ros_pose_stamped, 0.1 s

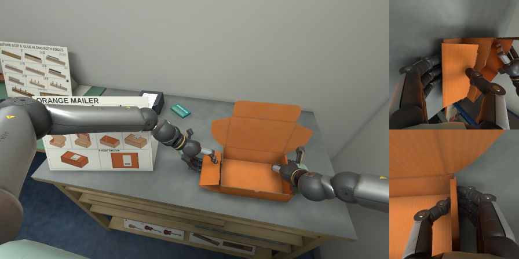R 606 -223 35, 71 7 -70, 10 -99 0, 4, tips 0 -9 142, 23 12 146, 0 12 146, -23 12 146. L 550 65 41, 8 -68 -73, 5 -73 69, 45, tips 0 32 145, 23 -31 146, 0 -31 146, -23 -31 147. Base. Camera 132 18 684, 66 16 -73, 24 -97 0
right_pose: {position: {x: 0.6056, y: -0.2235, z: 0.0350}, orientation: {x: -0.922, y: -0.047, z: -0.384, w: 0.021}}
right_gripper: {position: 0.0037}
right_thumb: {thumb_x: 0.0000, thumb_y: -0.0089, thumb_z: 0.1425}
right_index: {index_x: 0.0230, index_y: 0.0125, index_z: 0.1464}
right_middle: {middle_x: 0.0000, middle_y: 0.0125, middle_z: 0.1460}
right_ring: {ring_x: -0.0230, ring_y: 0.0124, ring_z: 0.1461}
left_pose: {position: {x: 0.5501, y: 0.0655, z: 0.0407}, orientation: {x: 0.928, y: 0.040, z: 0.029, w: 0.368}}
left_gripper: {position: 0.0449}
left_thumb: {thumb_x: 0.0000, thumb_y: 0.0319, thumb_z: 0.1447}
left_index: {index_x: 0.0230, index_y: -0.0311, index_z: 0.1464}
left_middle: {middle_x: 0.0000, middle_y: -0.0307, middle_z: 0.1465}
left_ring: {ring_x: -0.0230, ring_y: -0.0309, ring_z: 0.1468}
base: {forward: 0.0000, left: 0.0000, turn_left: 0.000}

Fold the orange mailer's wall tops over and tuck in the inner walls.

right_pose: {position: {x: 0.6054, y: -0.2232, z: 0.0312}, orientation: {x: -0.917, y: -0.048, z: -0.396, w: 0.021}}
right_gripper: {position: 0.0000}
right_thumb: {thumb_x: 0.0000, thumb_y: 0.0110, thumb_z: 0.1315}
right_index: {index_x: 0.0230, index_y: -0.0023, index_z: 0.1404}
right_middle: {middle_x: 0.0000, middle_y: 0.0012, middle_z: 0.1417}
right_ring: {ring_x: -0.0230, ring_y: 0.0022, ring_z: 0.1418}
left_pose: {position: {x: 0.5512, y: 0.0594, z: 0.0522}, orientation: {x: 0.907, y: 0.038, z: 0.038, w: 0.417}}
left_gripper: {position: 0.0468}
left_thumb: {thumb_x: 0.0000, thumb_y: 0.0338, thumb_z: 0.1453}
left_index: {index_x: 0.0230, index_y: -0.0312, index_z: 0.1464}
left_middle: {middle_x: 0.0000, middle_y: -0.0308, middle_z: 0.1464}
base: {forward: 0.0000, left: -0.0001, turn_left: 0.000}
